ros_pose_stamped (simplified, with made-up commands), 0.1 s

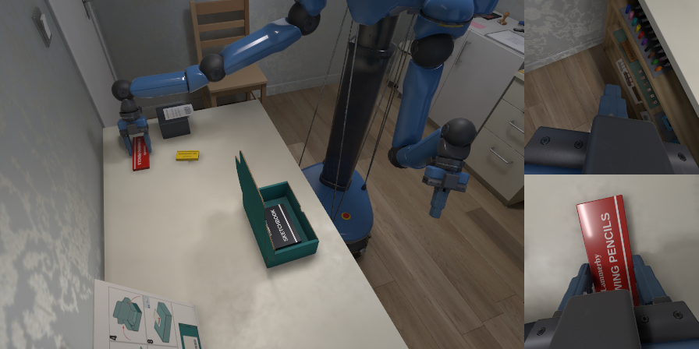R 635 -583 17, 24 25 -94, 72 -69 0, 57. L 460 403 129, 59 16 -79, 28 -96 1, 0. Base. Camera 1148 254 825, -59 -35 -73, -52 85 1
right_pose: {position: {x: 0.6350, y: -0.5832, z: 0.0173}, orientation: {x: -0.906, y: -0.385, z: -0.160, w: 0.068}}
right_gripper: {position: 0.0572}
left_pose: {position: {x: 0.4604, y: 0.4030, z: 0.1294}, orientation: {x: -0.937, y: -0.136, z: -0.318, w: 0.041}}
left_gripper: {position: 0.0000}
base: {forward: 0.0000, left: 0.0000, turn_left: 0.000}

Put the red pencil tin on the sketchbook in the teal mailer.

right_pose: {position: {x: 0.6352, y: -0.5833, z: 0.0229}, orientation: {x: -0.906, y: -0.385, z: -0.159, w: 0.069}}
right_gripper: {position: 0.0472}
left_pose: {position: {x: 0.4605, y: 0.4029, z: 0.1294}, orientation: {x: -0.937, y: -0.136, z: -0.318, w: 0.041}}
left_gripper: {position: 0.0001}
base: {forward: 0.0000, left: -0.0001, turn_left: 0.000}
